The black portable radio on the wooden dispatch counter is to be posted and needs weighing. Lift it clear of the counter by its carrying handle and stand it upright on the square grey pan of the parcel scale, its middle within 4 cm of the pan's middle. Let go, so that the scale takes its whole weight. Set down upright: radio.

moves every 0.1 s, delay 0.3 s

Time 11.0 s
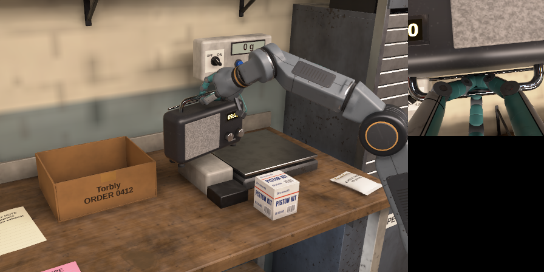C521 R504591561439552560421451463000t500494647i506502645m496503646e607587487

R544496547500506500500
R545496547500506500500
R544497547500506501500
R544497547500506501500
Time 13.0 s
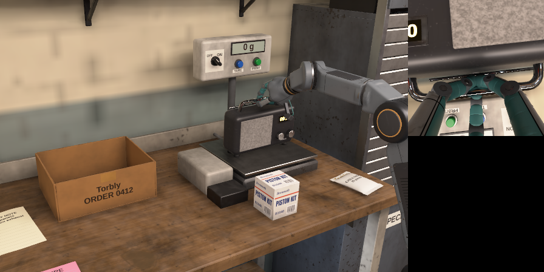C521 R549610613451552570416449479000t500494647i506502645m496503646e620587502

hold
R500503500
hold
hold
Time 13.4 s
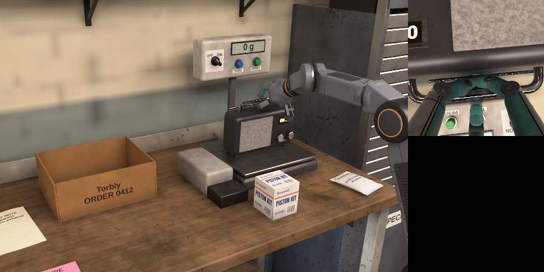C521 R549611612451552570416449479000t500494647i506503645m496503646e620587501

R501499499t500524484m526484477
R501498499t500513490i484491487m516490486
R502497498t500490499i504503498m495502497
R502496498t500480501i519512501m480511501
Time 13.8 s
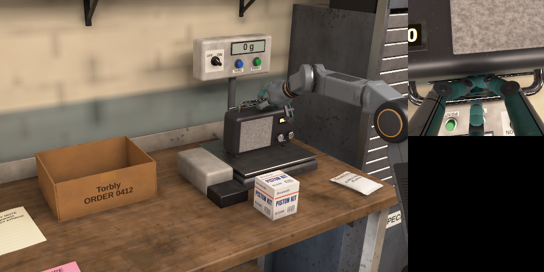C521 R549612612451552570416449479000t500494647i506503645m496504646e620587502

R502495498t500477501i520513502m479512502
R502495498t500481501m480511502
R504495496t500483500
R506494493t500486501m497502500
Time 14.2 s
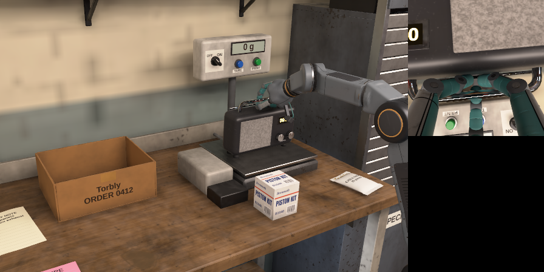C521 R549611612451552570416449479027t500480646i519511646m481511646e620587501

R510491488t500488501m501500500
R512488484t500492502m502499500
R516484479
R518480475t500504501
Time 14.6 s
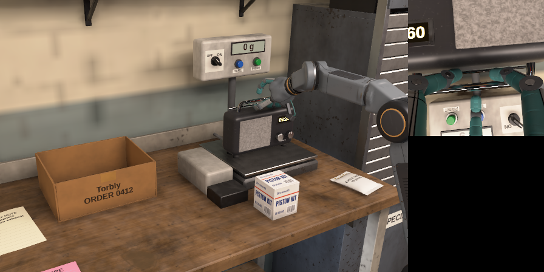C521 R551609610451552570416449479049t500465646i526515646m472516646e622586499

R520479472t500507500
R519479472
R517481476t500504499
R515484480t500502500
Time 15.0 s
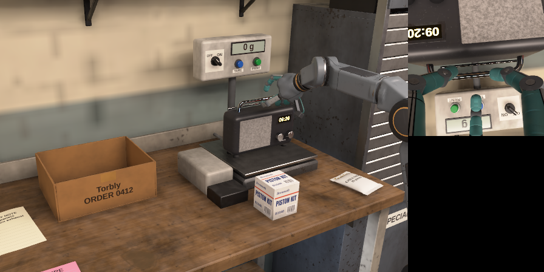C521 R557603601451552570416449479048t500465647i527516646m473516646e627582491

R511489486499500500500
R508492490
R504496495
hold
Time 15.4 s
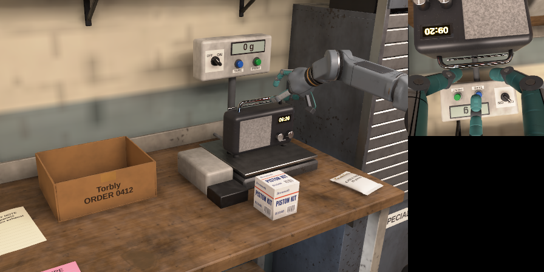C521 R562597594451552570416449479046t500469647i527516646m473516646e631580483

hold
hold
hold
hold
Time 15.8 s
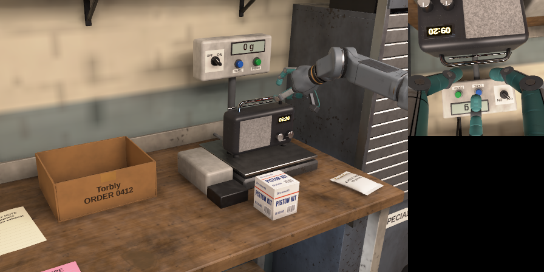C521 R563596592451553569416449479046t500469647i527516646m473516646e632580482

R499500501
hold
hold
R500499500
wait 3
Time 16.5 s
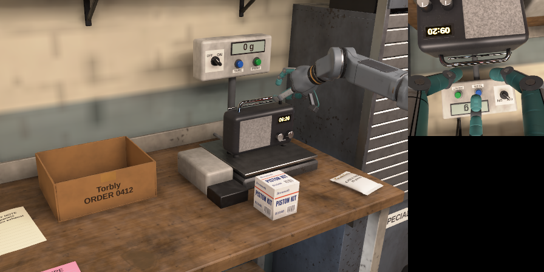C521 R563596593451553569416449479046t500469647i527516646m473516646e632580483

hold
hold
hold
hold
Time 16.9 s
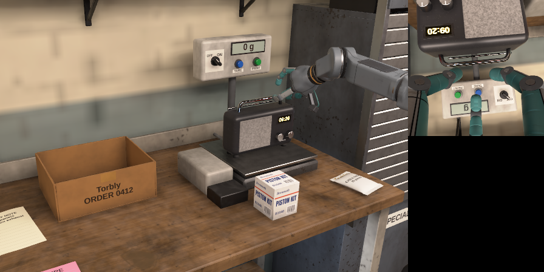C521 R562596593451553569416449479046t500469647i527516646m473516646e632580483

hold
hold
hold
hold
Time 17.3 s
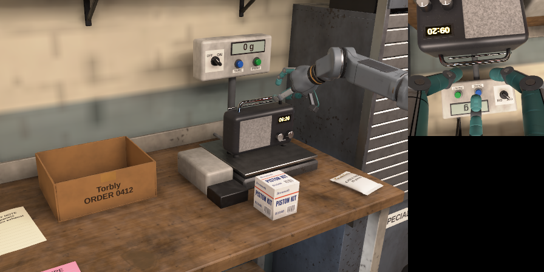C521 R562596593451553569416449479046t500469647i527516646m473516646e632580483

done
